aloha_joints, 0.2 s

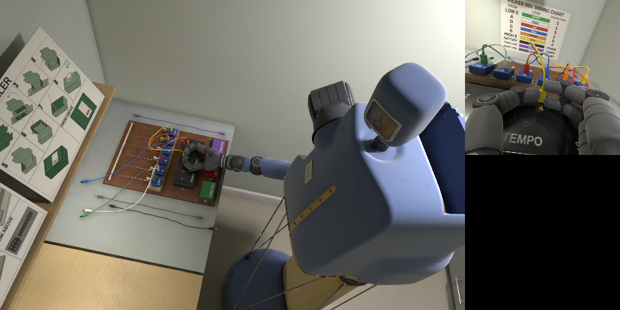R joints -32 0 22 107 -6 7 91, 517 -490 60, 96 -24 -13, -22 -96 15, 4, tips 0 -14 159, 15 11 160, -15 13 161. Torso joints 934. Base. Camera 511 478 1557, -13 -54 -83, -99 5 12
[-0.562, -0.001, 0.380, 1.876, -0.106, 0.114, 1.588, 0.03, 0.000, -0.014, 0.159, 0.015, 0.011, 0.160, -0.015, 0.013, 0.161, 0.934, 0.000, 0.000, 0.000]

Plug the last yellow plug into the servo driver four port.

[-0.563, 0.000, 0.381, 1.879, -0.108, 0.113, 1.590, 0.00, 0.000, -0.013, 0.157, 0.015, 0.012, 0.158, -0.015, 0.012, 0.159, 0.934, 0.000, 0.000, 0.000]
